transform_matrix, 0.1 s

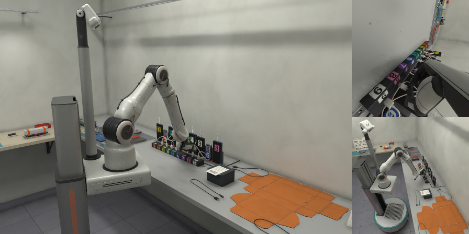R 621 376 854, 83 16 -53, -32 93 -21, 0, tips 24 56 155, 27 74 157, 9 64 89, -14 60 80, -31 59 72. Base. Camera -144 -1293 1538, 35 91 -24, 93 -36 -1
matrix: -0.460 -0.316 0.830 0.621 -0.344 0.925 0.161 0.376 -0.818 -0.211 -0.534 0.854; gripper: 0.000; thumb: 0.024 0.056 0.155; index: 0.027 0.074 0.157; middle: 0.009 0.064 0.089; ring: -0.014 0.060 0.080; little: -0.031 0.059 0.072
base: 0.000 0.000 0.000

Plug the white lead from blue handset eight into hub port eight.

matrix: -0.460 -0.316 0.830 0.623 -0.344 0.925 0.162 0.378 -0.819 -0.211 -0.534 0.852; thumb: 0.025 0.065 0.151; index: 0.028 0.065 0.152; ring: -0.014 0.061 0.079; little: -0.030 0.059 0.072
